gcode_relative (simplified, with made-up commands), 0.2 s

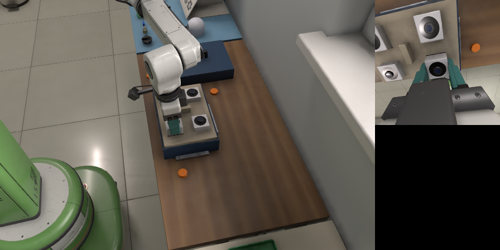R 490 -83 91, 7 0 -100, -4 -100 0, 45. Base. Camera 404 -672 832, 13 61 -78, 97 -24 -2

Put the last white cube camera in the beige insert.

G91 G1 X0.0 Y0.3 Z-5.6 A0.0 B0.0 C0.0 S35.2
